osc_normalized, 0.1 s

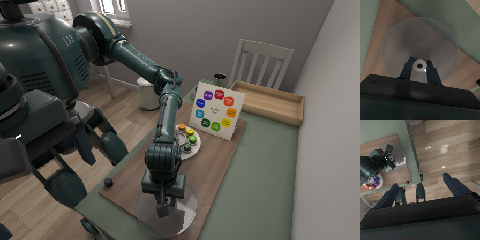R 438 -221 338, 0 0 -100, 0 -100 0, 110. L 492 -41 33, 0 0 -100, -94 -34 -1, 32. Base. Camera 653 -244 566, -38 67 -64, 87 49 0

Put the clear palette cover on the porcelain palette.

[0.000, 0.000, 0.000, 0.000, 0.000, 0.000, -1.00, -0.001, -0.002, 0.006, 0.000, 0.000, 0.000, 0.54, 0.000, 0.000, 0.000]
